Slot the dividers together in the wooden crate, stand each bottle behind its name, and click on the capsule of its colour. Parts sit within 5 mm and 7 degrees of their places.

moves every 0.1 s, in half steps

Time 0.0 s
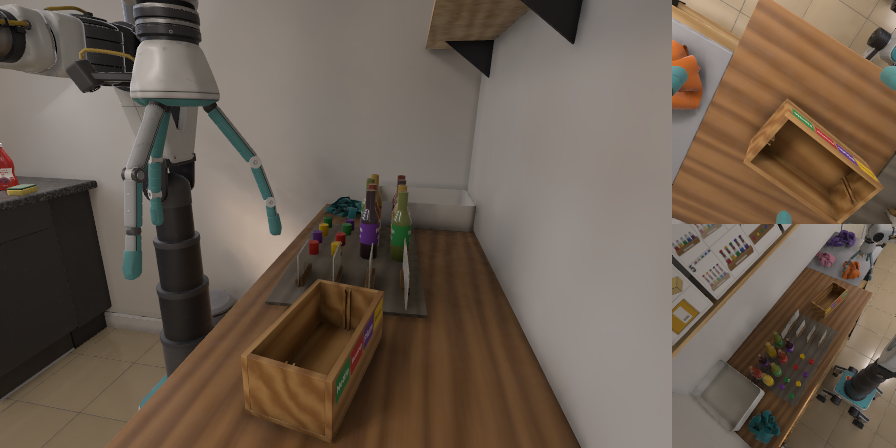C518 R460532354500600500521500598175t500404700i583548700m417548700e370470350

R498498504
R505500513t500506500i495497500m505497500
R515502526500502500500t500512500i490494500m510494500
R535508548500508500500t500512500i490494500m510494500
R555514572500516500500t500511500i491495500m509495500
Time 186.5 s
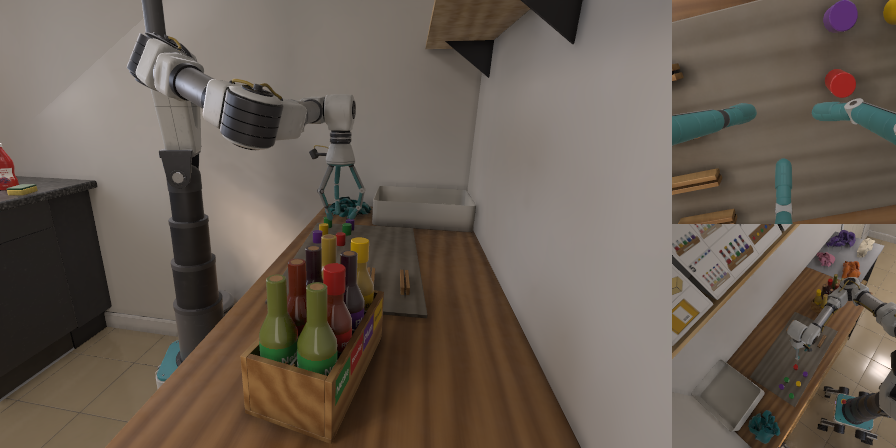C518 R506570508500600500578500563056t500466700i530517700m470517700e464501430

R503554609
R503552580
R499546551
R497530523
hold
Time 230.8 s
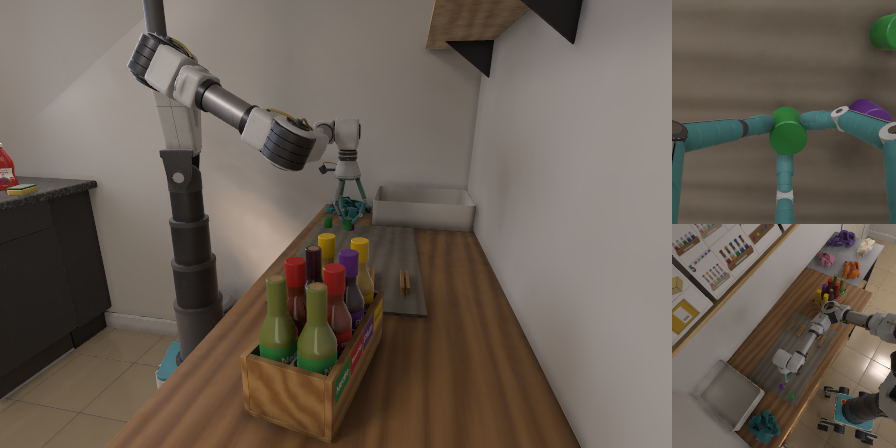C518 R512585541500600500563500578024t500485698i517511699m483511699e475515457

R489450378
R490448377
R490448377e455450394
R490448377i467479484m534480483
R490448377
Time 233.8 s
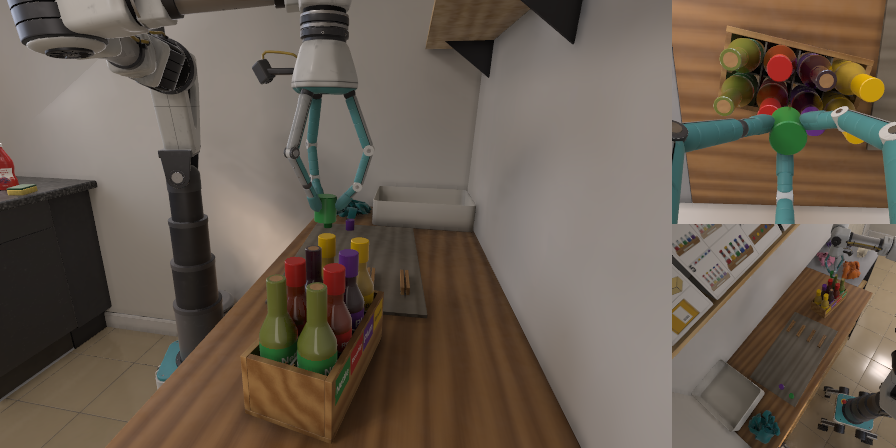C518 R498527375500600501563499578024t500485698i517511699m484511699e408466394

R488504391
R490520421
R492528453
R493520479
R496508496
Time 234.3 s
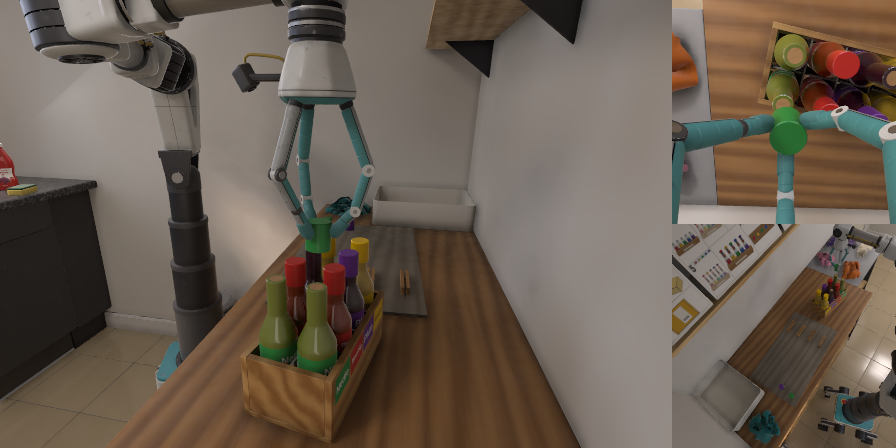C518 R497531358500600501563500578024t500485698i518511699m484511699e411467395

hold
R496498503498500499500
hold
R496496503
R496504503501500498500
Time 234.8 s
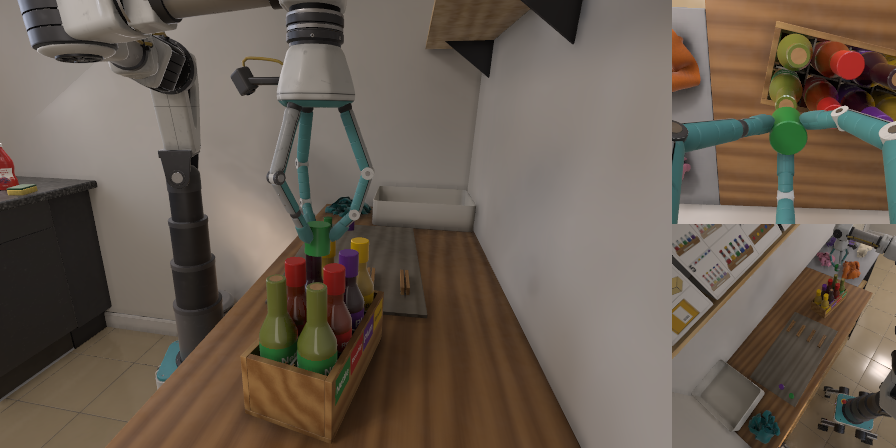C518 R497532358500600500563500578024t500485698i518511699m484511699e411467395

R496516503
R495532502504500496500
R492542498505500494500
R494544499505500494500
R494538499
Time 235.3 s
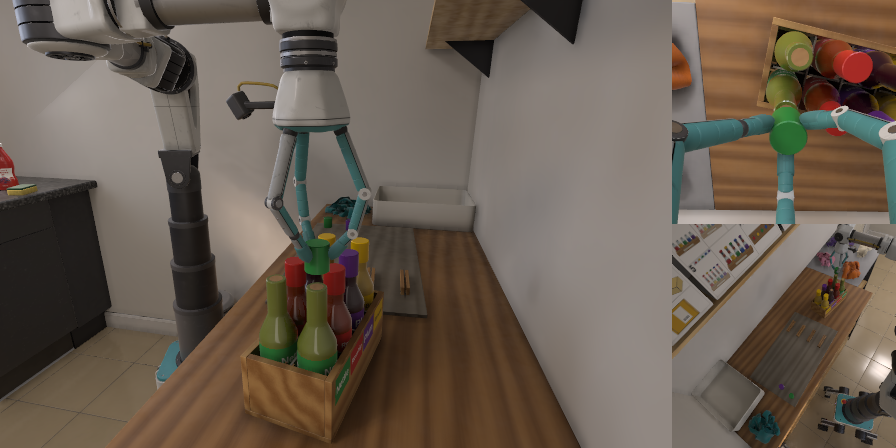C518 R496539357503600503563496578024t500485698i518511699m484511699e409466394

R496532503
R496526503t500521493i465481483m535479482
R496528503
R496530503
R498534504t500522492i466481484m535481483
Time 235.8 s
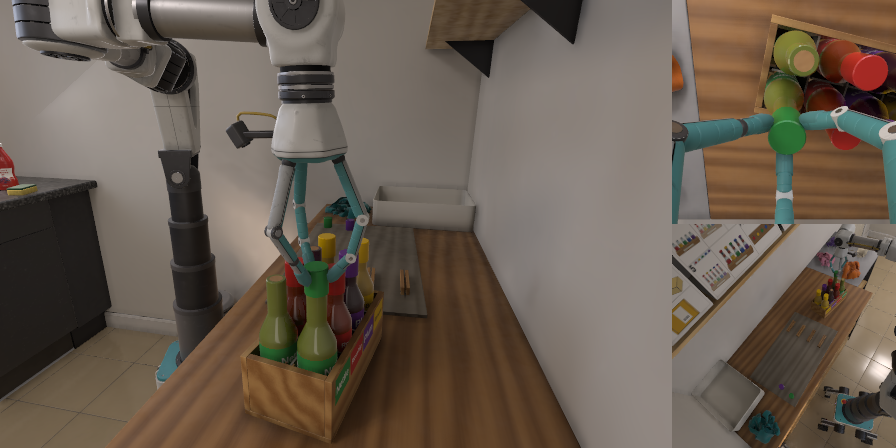C518 R496546357503600503563496578024t500484698i517511698m484510699e409467394

R498534504
R496532503
R496528503
R496522503
R496520503
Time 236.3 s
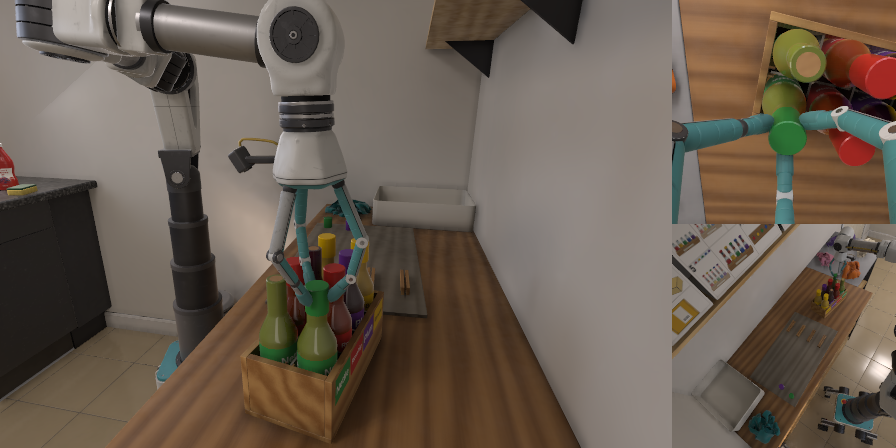C518 R496552357504600503563495578024t500484698i517511698m484510699e409467394

R496522503
R497522501
R499514502t500525490i468480486m532480485
R499502502
R498494504
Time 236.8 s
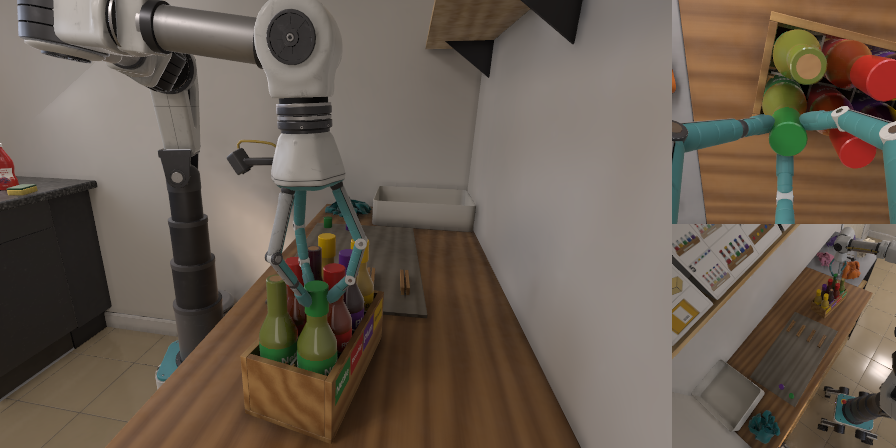C518 R496553357504600503563495578024t500485698i517511698m484511699e410467394

R498490504
R496488504
hold
hold
R497494505t500519493i475485489m525485489
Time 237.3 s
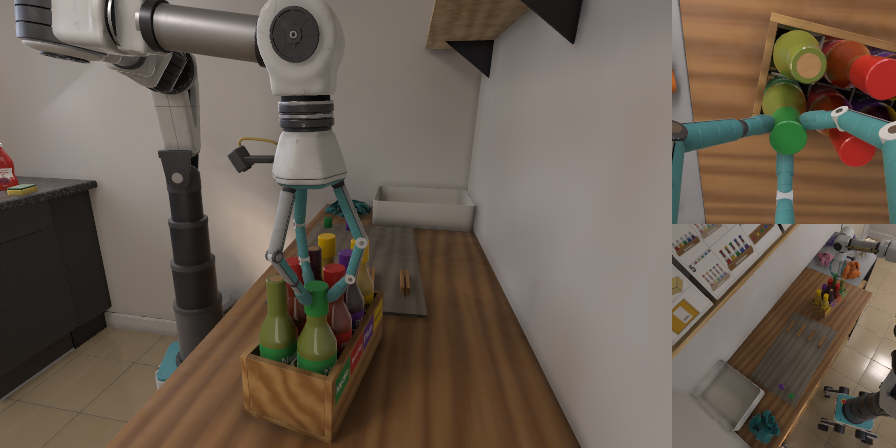C518 R496552357503600503563495578024t500485698i517511699m484511699e409467394

R497496505t500506498i491495497m509495497
Rt500499500i501500500m499500500
Rt500499500i501501500m499501500
Rt500499500i501501500m499501500
R496494503t500498500i502501500m499501500
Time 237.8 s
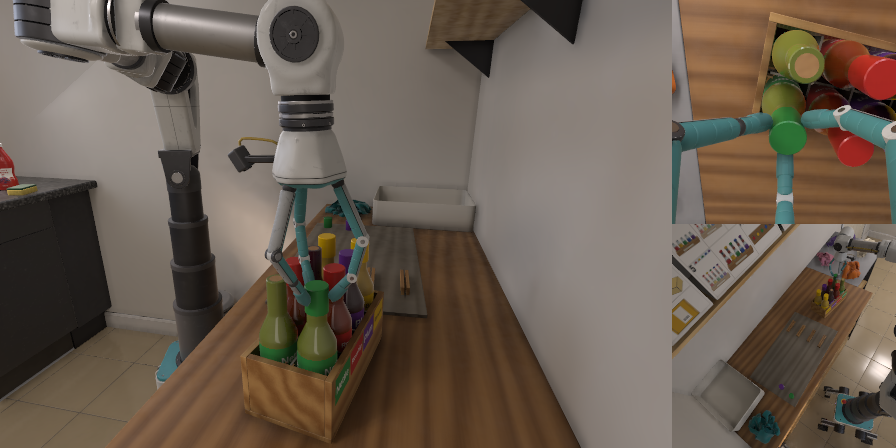C518 R496552358503600503563496578030t500482698i520513699m481512699e409467394

R496480503t500493500i505502500m496502500
R496462503t500486501i510505500m491505500
R496452507t500487501m491505500
R497450514i505502500
R498460539m497501500
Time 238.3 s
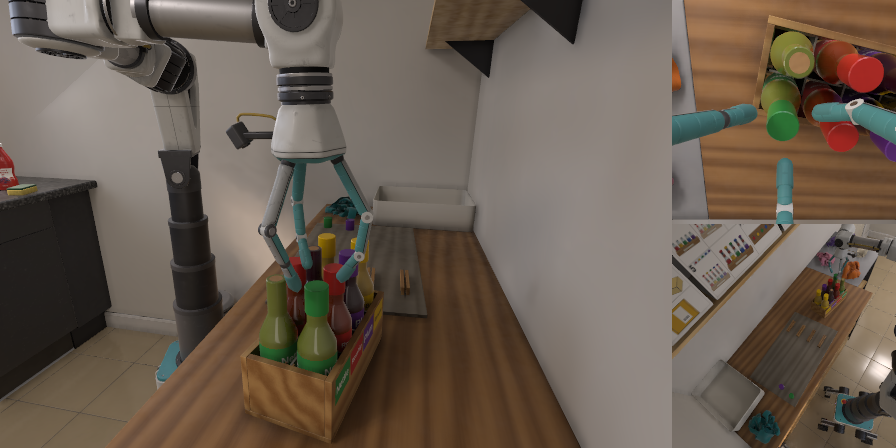C518 R496545359503600503563495578055t500467699i529517699m471518699e408466394

R499468569t500499500
R501474601e479492498
R500476621e479494498
R502478635e487498498
R502480640
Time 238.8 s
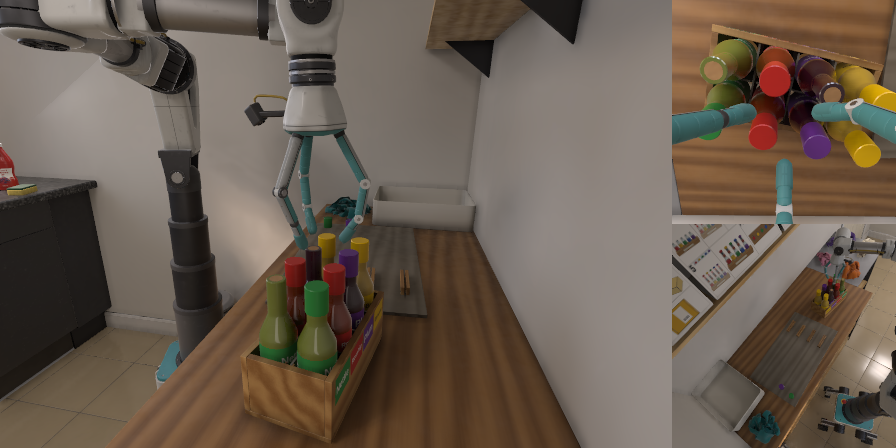C518 R497540382504600502563496578056t500466699i530517699m470517699e402463394

R502484640
R503488640
R506494640
R508502640501500503500
R511510638
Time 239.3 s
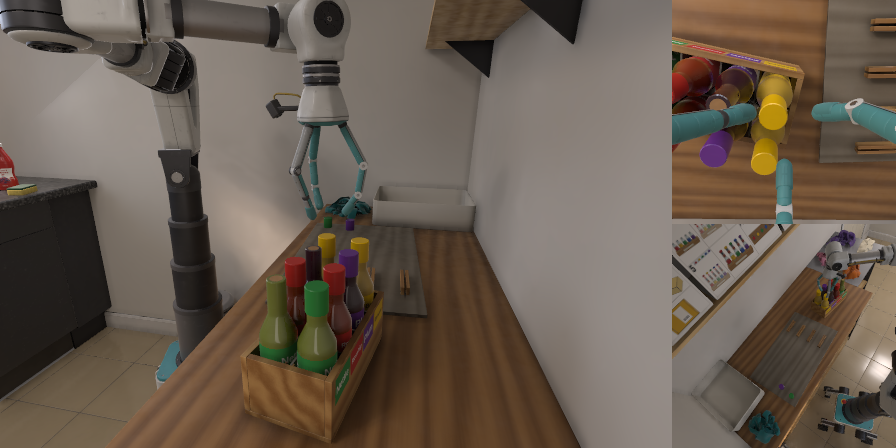C518 R498539411503600502563497577056t500466699i530517699m470517699e404464394

R513516639
R514522637
R513528634
R515532635500500500500
R515534635
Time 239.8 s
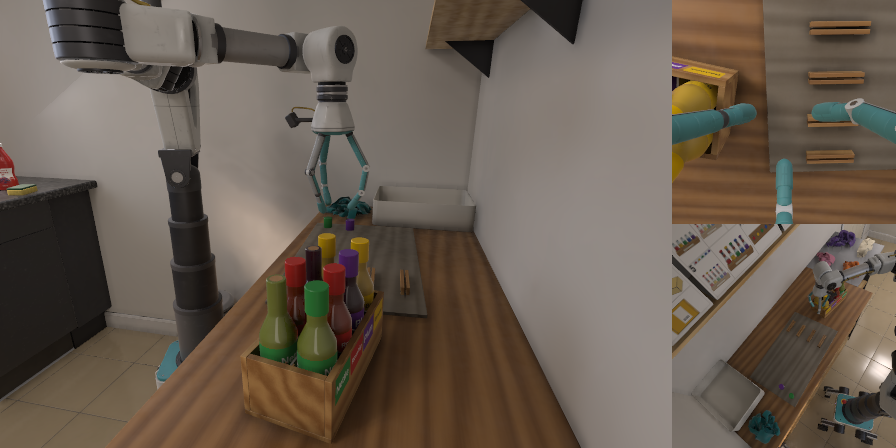C518 R502545440502600502563497577056t500466699i530517699m470517699e418471396

R515534635
R515532635
R513530634499500502500e589552540
R514530637e589550545
R514528637
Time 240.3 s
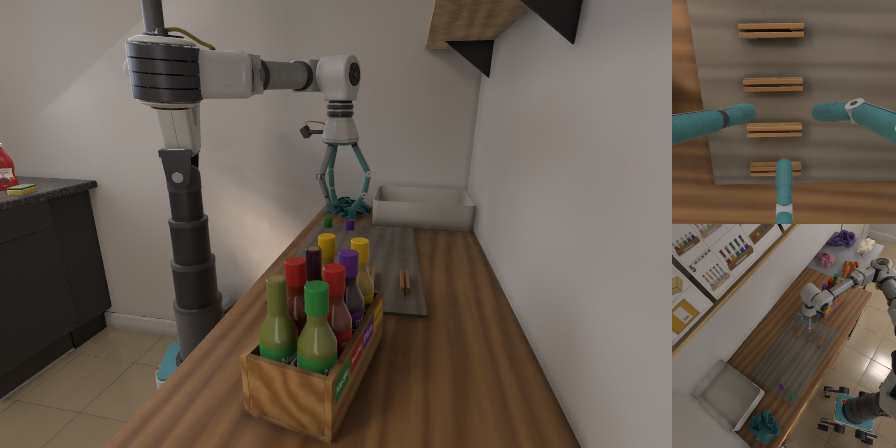C518 R506552469501600501563498577056t500466699i530517699m470517699e437483404

R512528636
R512526636
R512526636
R512526636500498500500
R512526636
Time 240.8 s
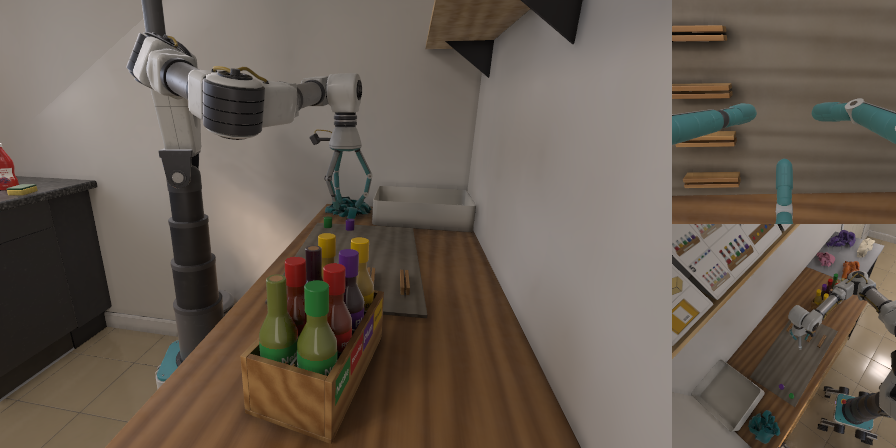C518 R509558496501600501563499578056t500466699i530517699m470517699e457495420

R510526637500500500500
R510526637e568536597
R511528635500500500500
R511530635
R511532635500500500500
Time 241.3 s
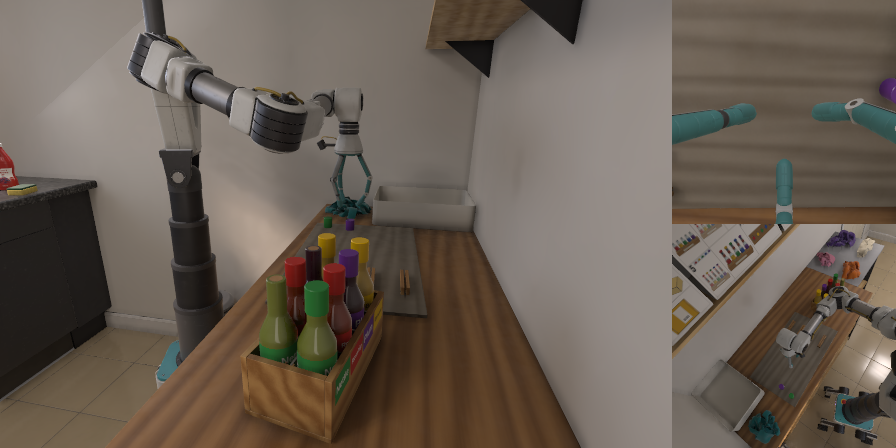C518 R512565525500600500563500578056t500466699i530517699m470517699e473503443

R511532635
R510536632
R511540631
R509546625
R508552614
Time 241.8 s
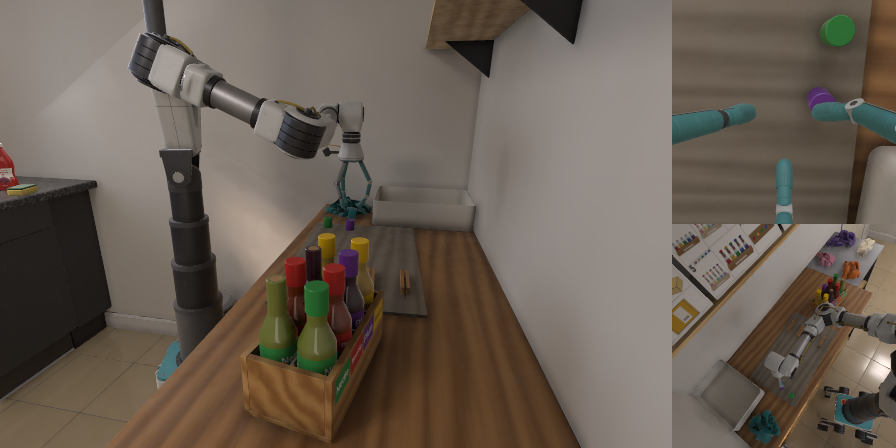C518 R515575556500600500563500578056t500466699i530517699m470517699e481510469

R505550583e508516578
R502546555
R501528525501500498500
hold
hold
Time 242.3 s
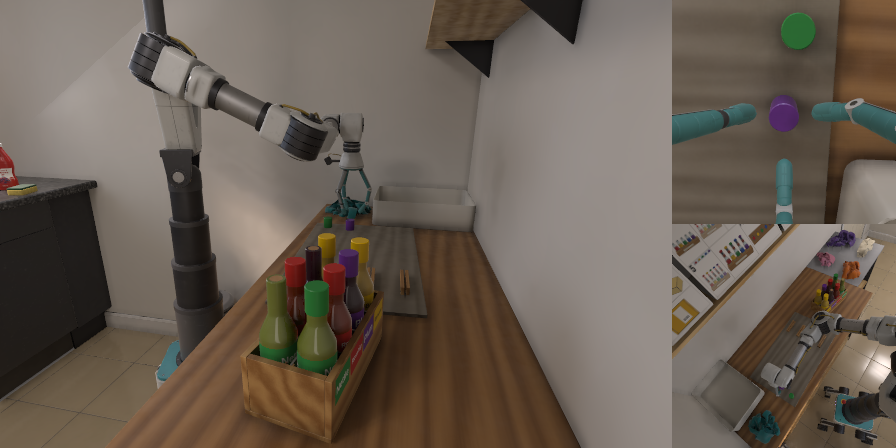C518 R516582565500600500563500578056t500466699i530517699m470517699e482513480

hold
hold
R497512501t500504500i496498500m504497500
R497526501
R497542501t500504500m504498500
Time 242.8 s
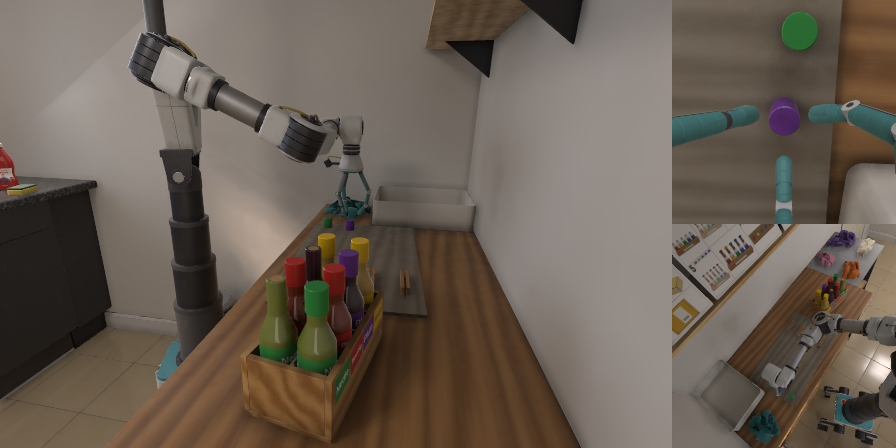C518 R516585565500600500563500578048t500470699i526515699m474515699e481514479

R499548502t500504500i497498500m504498500
R497546501t500504500i497498500m504498500
R496536503t500504500i497498500m504498500
R499522502t500504500i497498500m504498500
Rt500504500i497498500m504498500
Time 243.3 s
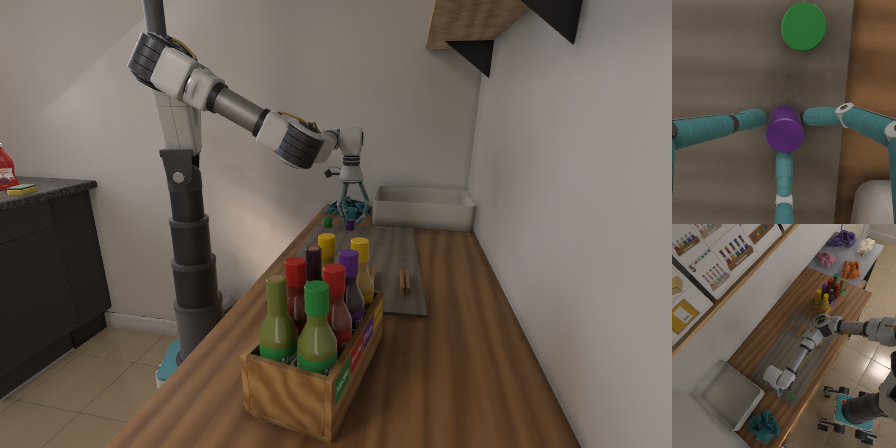C518 R516593565500600500563500578037t500476699i522513699m479512699e479517480

Rt500504500i497498500m504498500
Rt500504500i497498500m504498500
Rt500504500i497498500m504498500
Rt500504500i497498500m500499500
Rt500504499i495497499m505496498
Rt500514495i482490494m519489493
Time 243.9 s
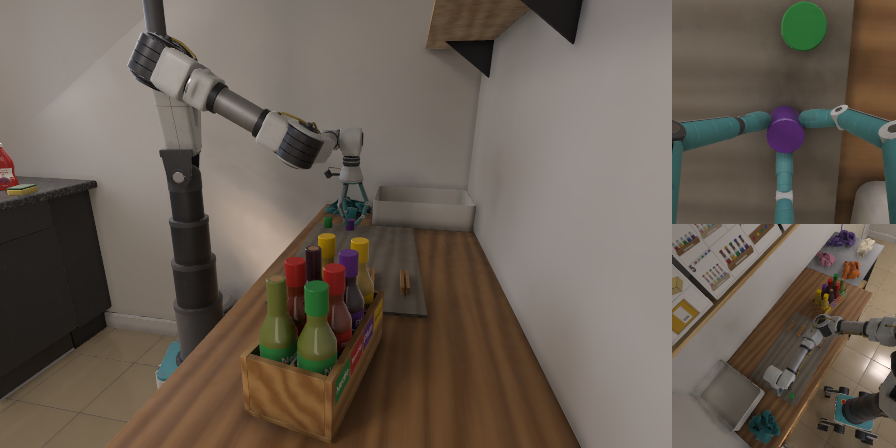C518 R516594565500600500563500578028t500481700i519511699m483511700e479518480

Rt500523491i471483487m530482486
Rt500518493i477487490m524486490
Rt500516494i477486490
hold
Rt500516495
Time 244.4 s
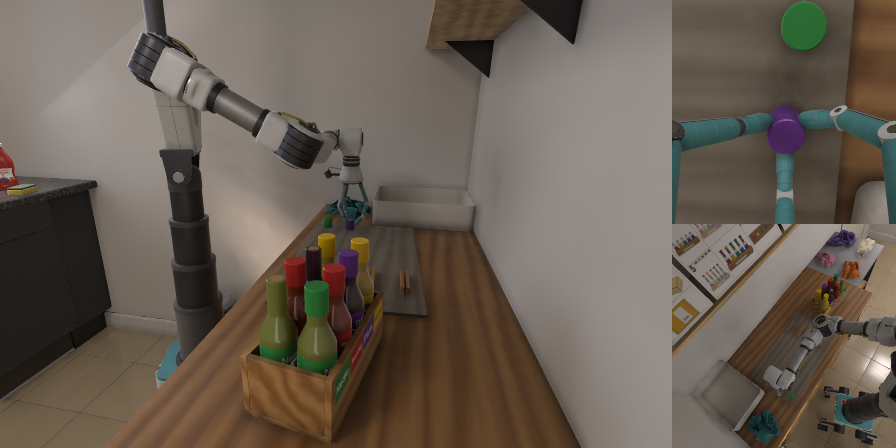C518 R516594565500600500563500578025t500483698i518510699m484510699e479518480

hold
hold
R497484501
R496470498
R494464481
R491466460498498499500
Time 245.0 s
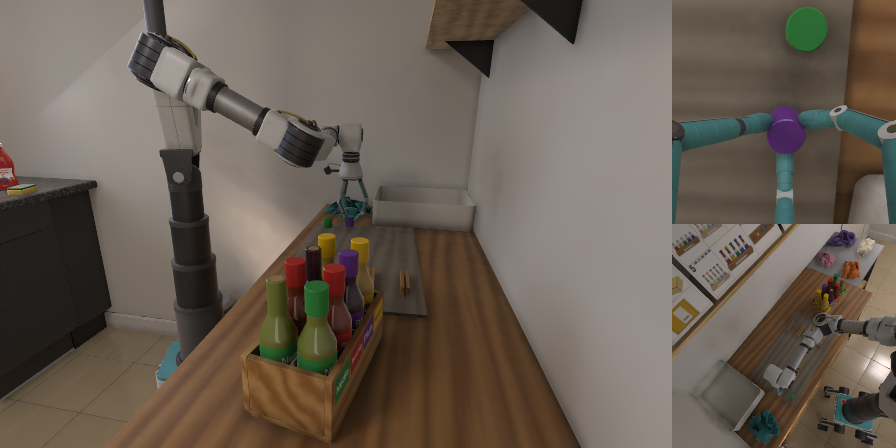C518 R516590563500600500563500578025t500482698i518510699m484510699e480516479

R488466427500496500500
R484462402500492500500
R482458384499488502500e483470386
R480456378499486502500
R480456376499486502500t500517494i475486489m525485489
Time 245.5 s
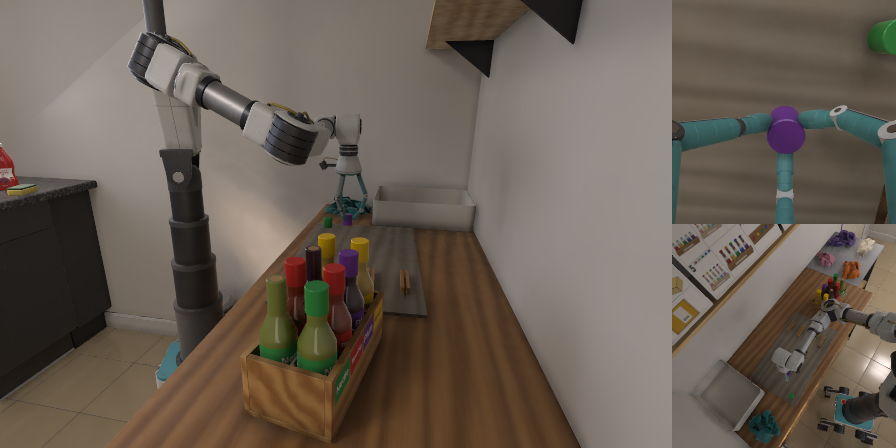C518 R513581540500600501557499582025t500482698i518510699m484510699e477512458

R480456376499484502500t500516495i476487490m523486490
R481456374497482501500
R480456376497482501500i477487491m524486490
R480456376497482501500
R480456376499482502500
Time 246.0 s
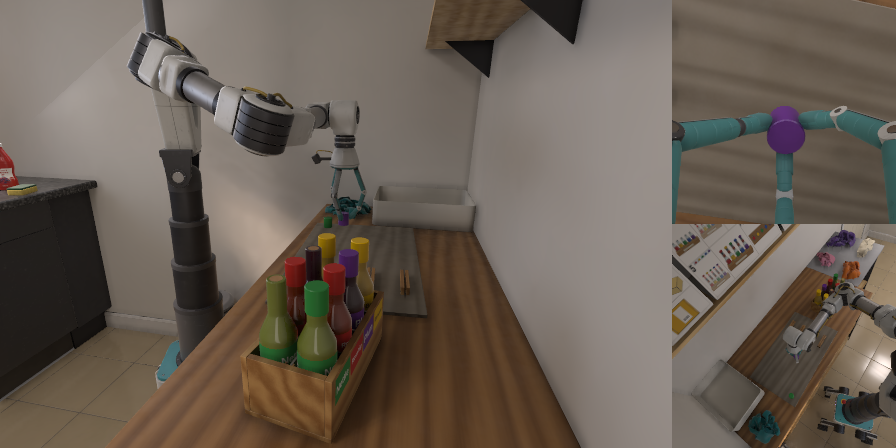C518 R509572513500600500546500589025t500482698i517510699m484510699e467504434

R481456374500480500500
R481458374500480500500
R482458375500480500500e421438409
R482456375497480501500
R484454376499480502500
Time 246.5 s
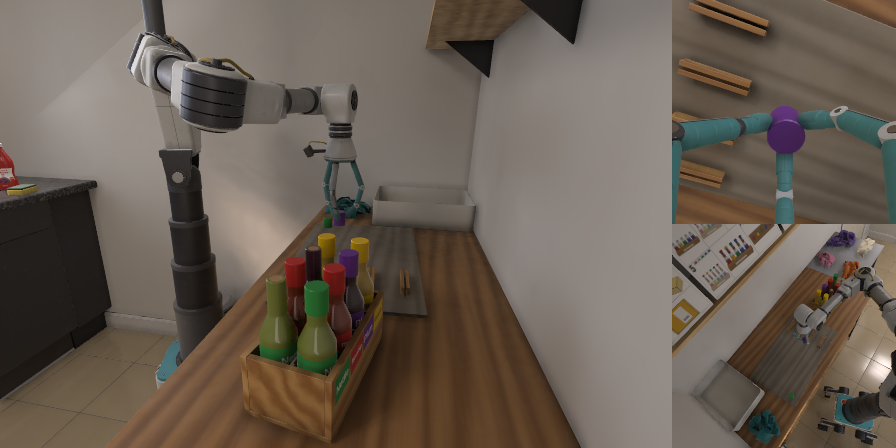C518 R506564488501600500533499594025t500482698i517510699m484510699e451492414

R484456376499480502500
R485456374500480500500
R487456375498478499500
R487454375497480501500
R487452375497480501500
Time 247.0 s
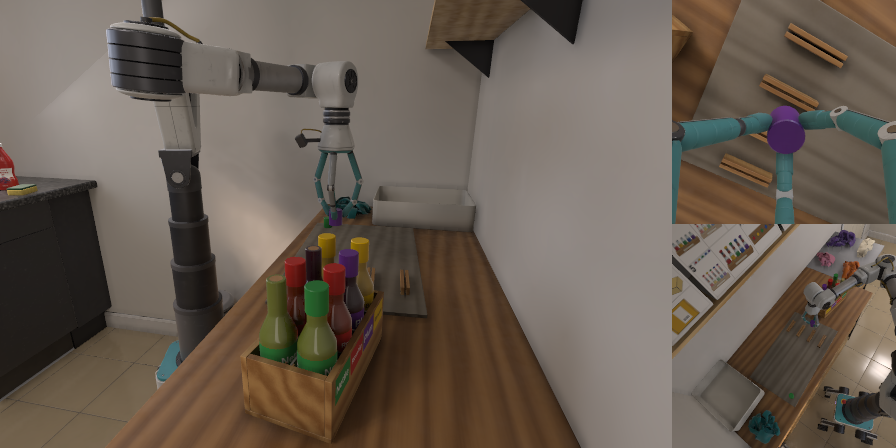C518 R503555460500600500518500598025t500482698i517510699m484510699e432480401

R486450377499480502500
R484450376500480500500
R481450377498482499500
R480450376498482499500
R479450377498482499500
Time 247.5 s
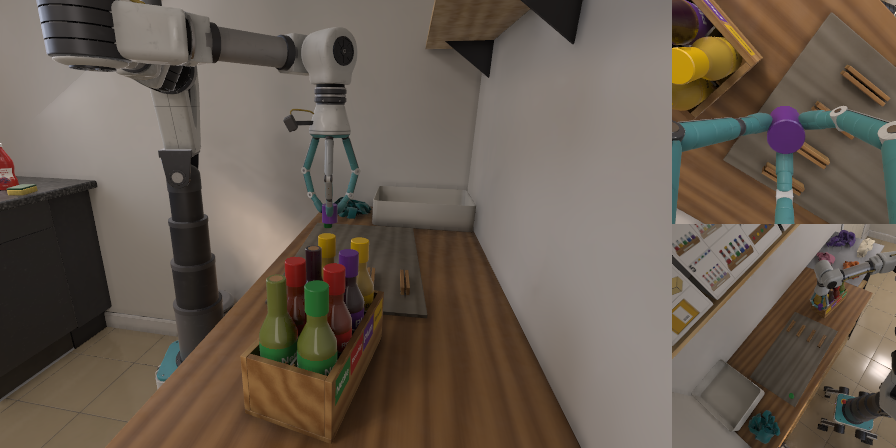C518 R499544430500600500502500600025t500482698i517510699m484510699e416470395

R479448377499484502500t500515495i477486490m525487489
R479450377499486502500
R479450377498486499500e453484495
R479454382498488499500
R478460388498490499500
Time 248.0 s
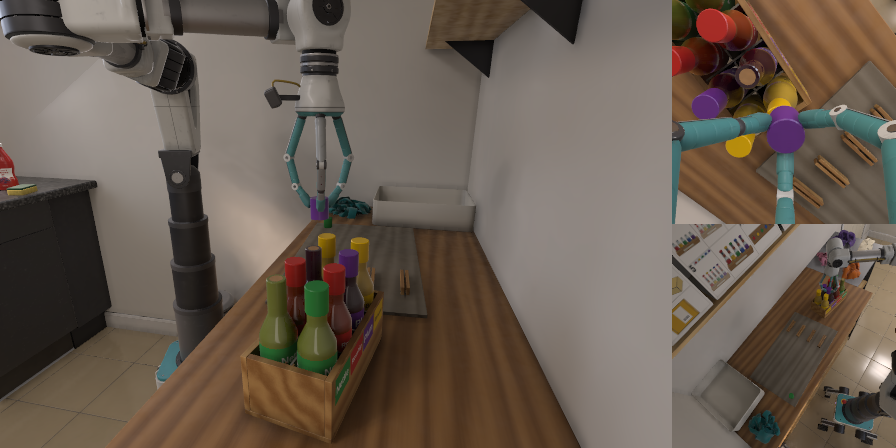C518 R496535405500600500493500600025t500482698i518510699m485510699e404465394

R480472410
R486484435m523487490
R491492464
hold
hold
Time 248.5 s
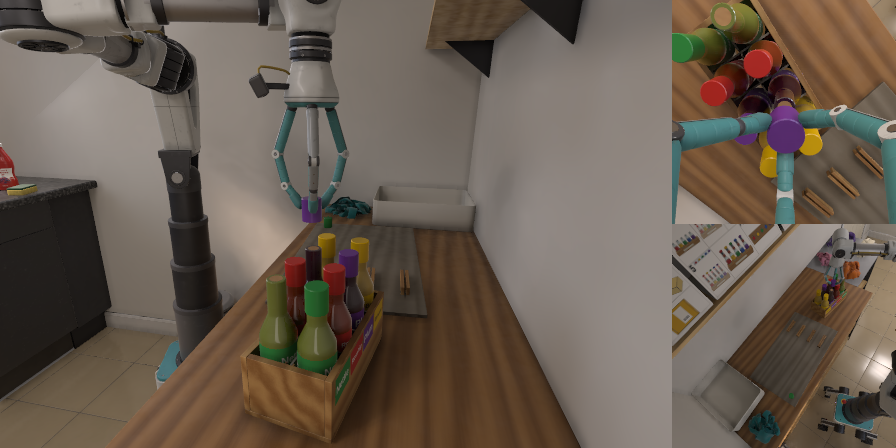C518 R493532391500600500490500600025t500482698i518510699m485510699e401464394

hold
hold
hold
Ri475488490
R497496505
hold
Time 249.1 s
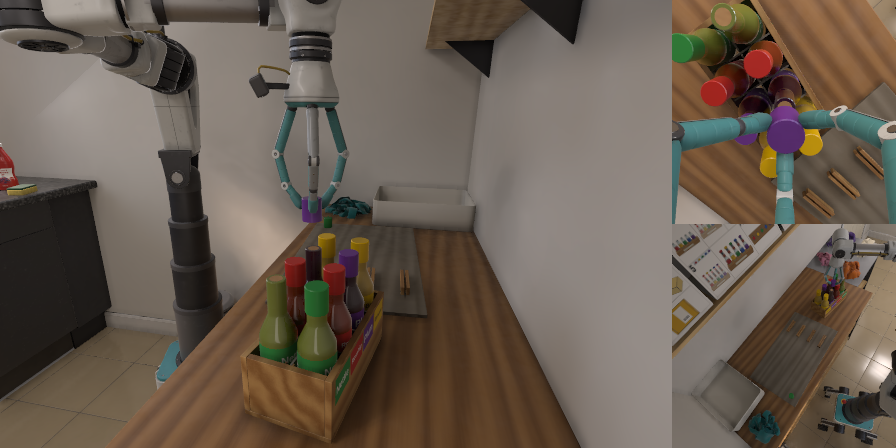C518 R493532392500600499490501600025t500482698i517510699m485510699e401464394

hold
hold
hold
R499514502503498499500
R499530502504498500500
R500548500506500501500
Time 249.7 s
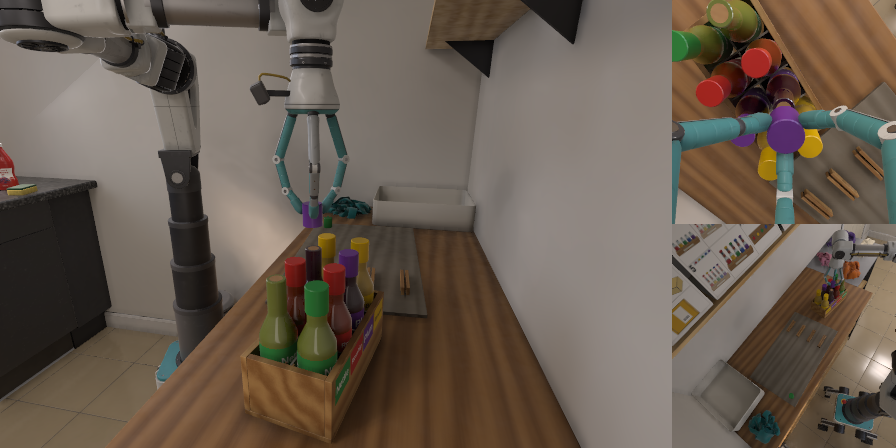C518 R494535392500600501489499599025t500482698i517510699m485510699e401464394

R500554500506500501500
R499548502
R496540503
R496532503
R498532504
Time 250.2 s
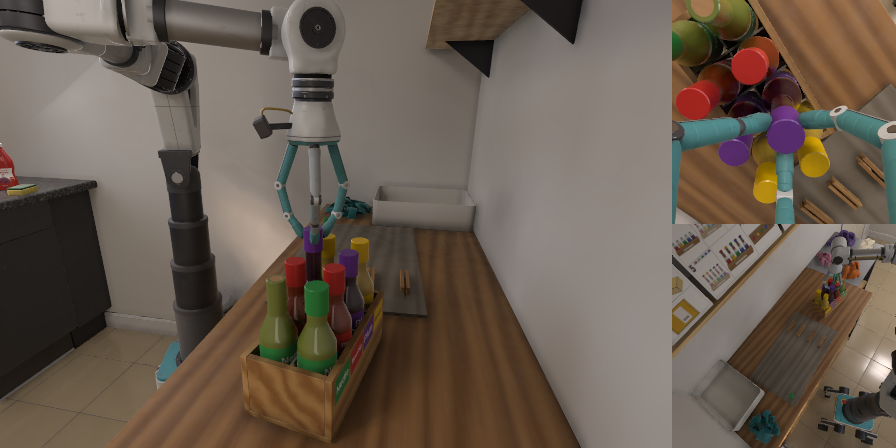C518 R494545392499600503490497599025t500482698i517510699m485510699e402464394

R498536504
R498540504
R496536503
R497530501
R497524501
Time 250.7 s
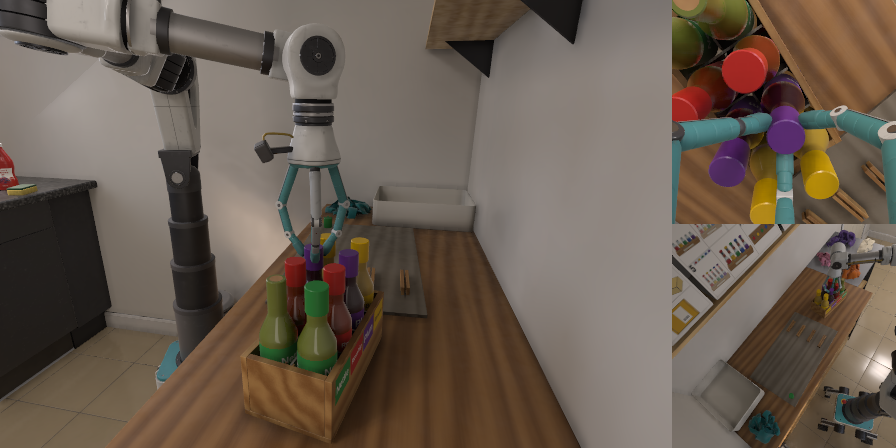C518 R494553392500600503490497599025t500482698i517510698m485510699e403464394

R496522503t500516496i474485489m525486490
R496522503t500519495i471483487m529484488
R498518504t500522493i468482485m532482485
R498506504t500526490i468482486m532481485
R497496501
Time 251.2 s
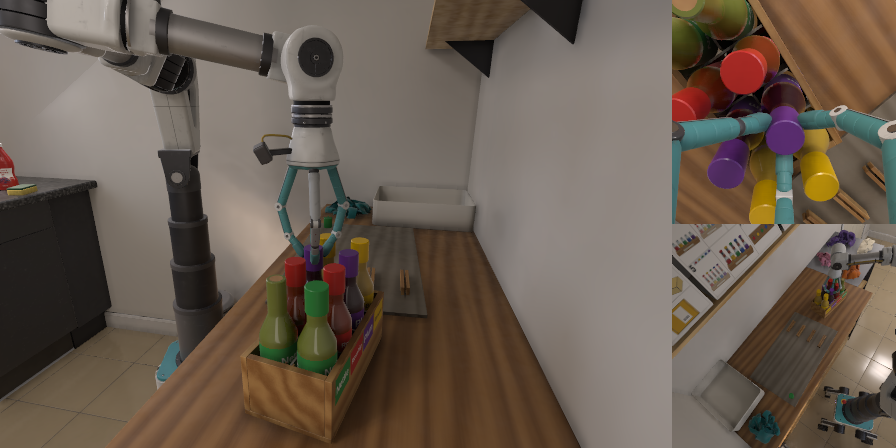C518 R494553392500600503490497599024t500482698i517510698m485509698e403464394

R496490503
R496488503
R497488505
Rt500517495i477486491m524486490
Rt500519494i474485489m527484489
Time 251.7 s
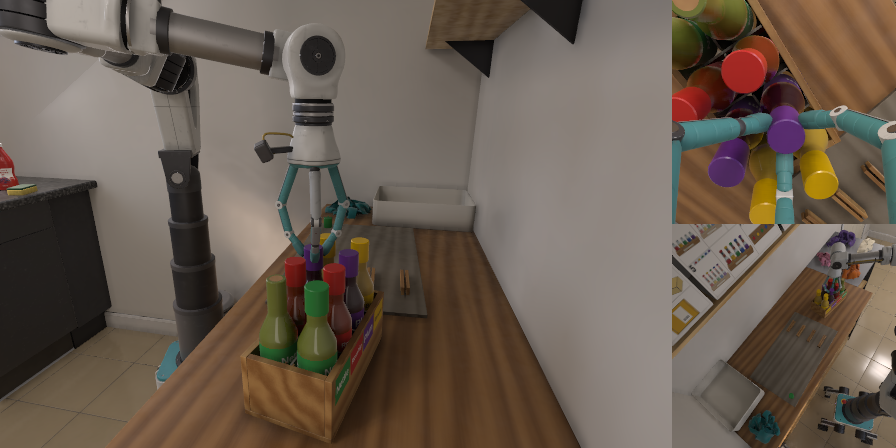C518 R494553392499600504489496599025t500482698i517510699m485510699e403464394

R496490503t500522492i471483487m530482486
Rt500525491i467481485m533481484
hold
hold
R498496504t500515495i480489492m520488492
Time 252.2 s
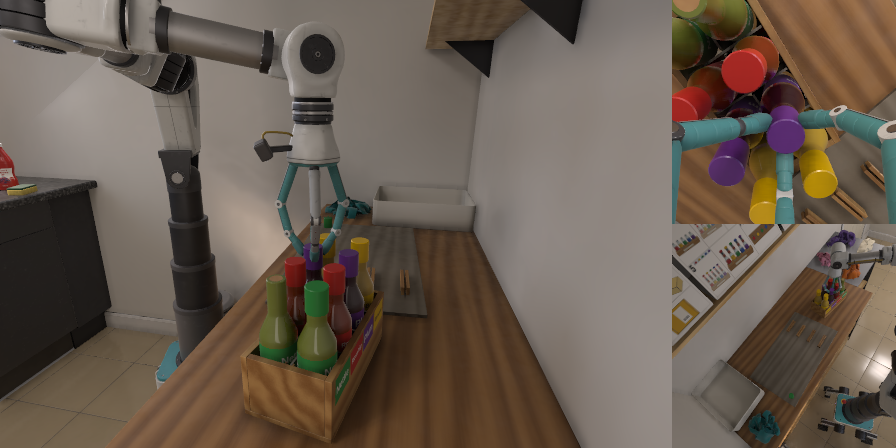C518 R494552392500600503489497599024t500482698i517510699m485510699e402464394

R498498504t500503499i496498499m504498499
R496500503t500499500i501500500m499500500
Rt500499500i501500500m499501500
Rt500498500i501501500m499501500
R496494503t500498500i502501500m498501500
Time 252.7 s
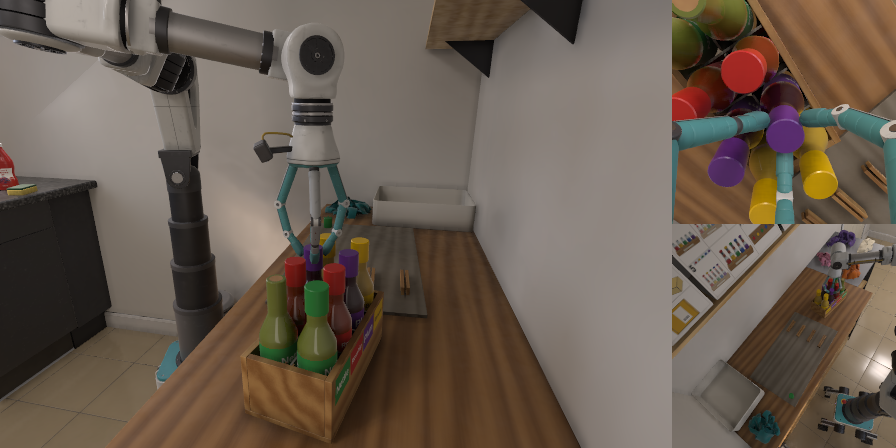C518 R494552392500600503489497599030t500479699i520511699m482511699e402464394

R496480503t500492500i506504500m493504500
R498462504t500486500i510506500m489506500
R497450505t500489501
R496448512t500495501
R497452532m498501500
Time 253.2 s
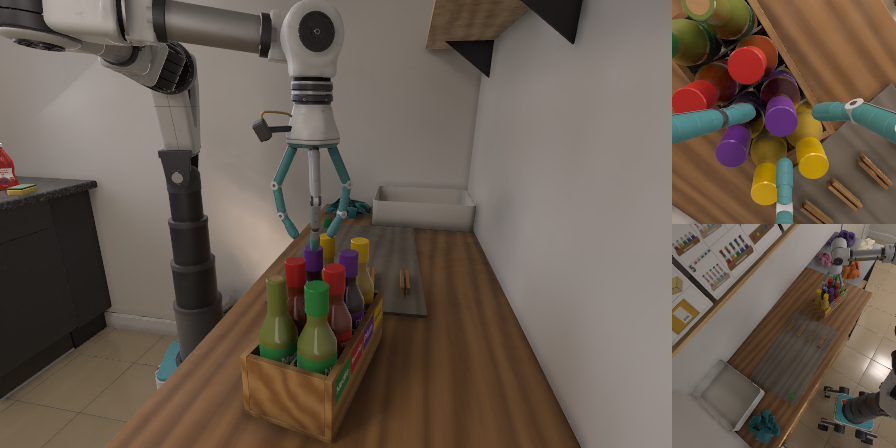C518 R494545392500600503490497599056t500465699i530517699m471517699e401463394

R497458559500502500500
R498462593500504500500m499500500e503508499
R497470617500506500500
R497482631500508500500
R495498634500508500500
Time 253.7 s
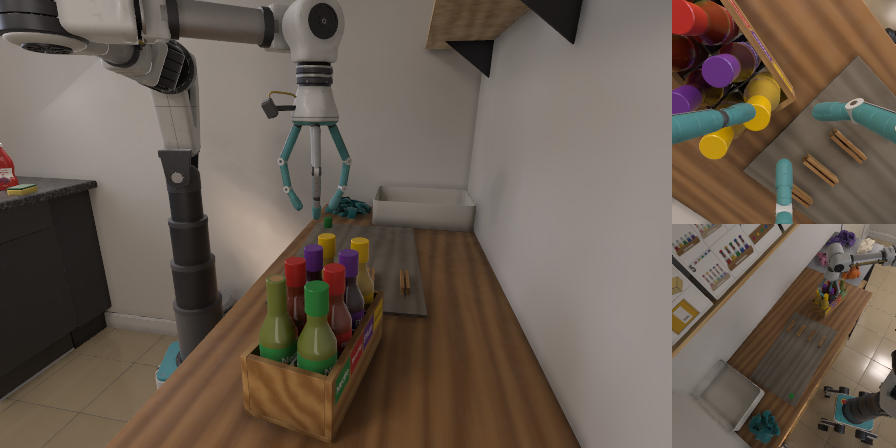C518 R494539411500600503493497600056t500465700i530517699m470517699e403464394

R494512636500510500500
R494522636502510501500
R495530634502510501500
R495536634502510501500
R496540632500510500500
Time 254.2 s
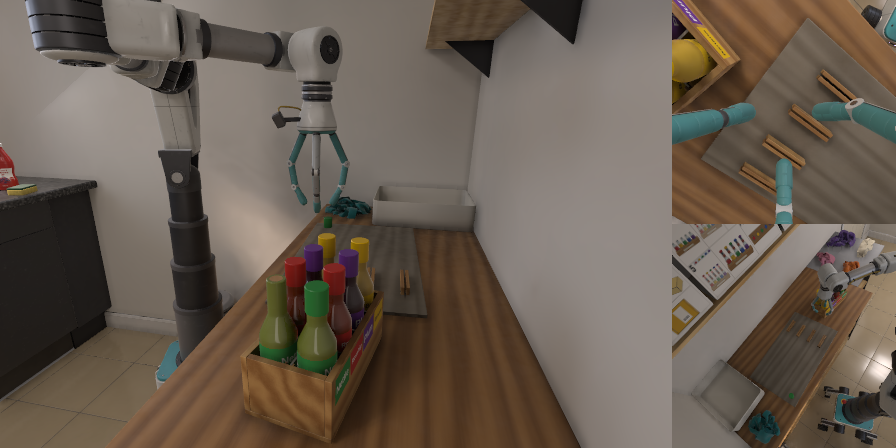C518 R493544440500600502500498600056t500465700i530517699m470517699e412469395

R496540632500510500500
R496540632500512500500
R497538631500512500500
R496536632500512500500e586544534
R496536632500512500500e588548542
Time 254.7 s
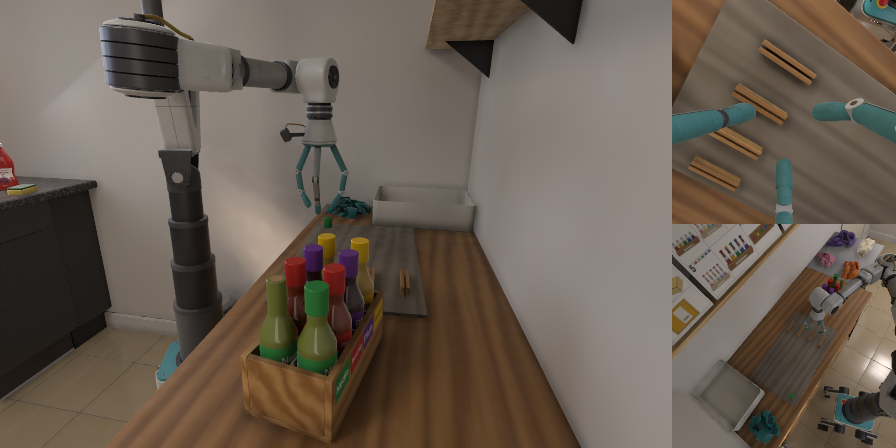C518 R493553468500600502509498600056t500465700i530517699m470517699e431479400

R498532633500512500500e591550550
R500532634500512500500
R500528634500512500500
R499526636500512500500
R499524636500512500500
